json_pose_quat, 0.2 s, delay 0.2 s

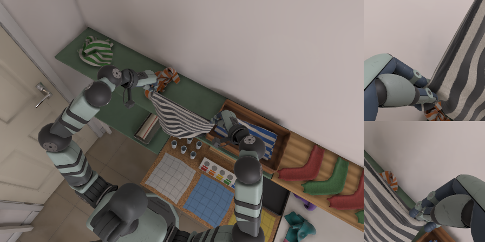R 481 -84 766, -1 49 -87, 90 38 20, 0, tips 10 43 103, 18 39 104, 3 45 108, -11 38 102. L 481 172 762, 17 -7 -98, -89 42 -18, 0, tips 11 -37 105, 18 -43 106, 4 -44 106, -10 -38 102. Base. Camera 140 -111 1431, 39 17 -91, 51 -86 6
{"right": {"position": [0.481, -0.084, 0.766], "rotation": [0.140, -0.517, -0.818, -0.208], "gripper": 0.000, "thumb": [0.010, 0.043, 0.103], "index": [0.018, 0.039, 0.104], "middle": [0.003, 0.045, 0.108], "ring": [-0.011, 0.038, 0.102]}, "left": {"position": [0.481, 0.172, 0.762], "rotation": [0.051, -0.531, 0.842, -0.076], "gripper": 0.000, "thumb": [0.011, -0.037, 0.105], "index": [0.018, -0.043, 0.106], "middle": [0.004, -0.044, 0.106], "ring": [-0.010, -0.038, 0.102]}, "base": [0.000, 0.000, 0.000]}

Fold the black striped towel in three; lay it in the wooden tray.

{"right": {"position": [0.478, -0.084, 0.783], "rotation": [0.123, -0.496, -0.836, -0.201], "thumb": [0.017, 0.072, 0.087], "index": [0.015, 0.021, 0.095], "middle": [0.004, 0.030, 0.099]}, "left": {"position": [0.477, 0.171, 0.779], "rotation": [0.052, -0.520, 0.848, -0.087], "thumb": [0.017, -0.072, 0.087], "index": [0.016, -0.023, 0.096], "middle": [0.004, -0.033, 0.100]}}
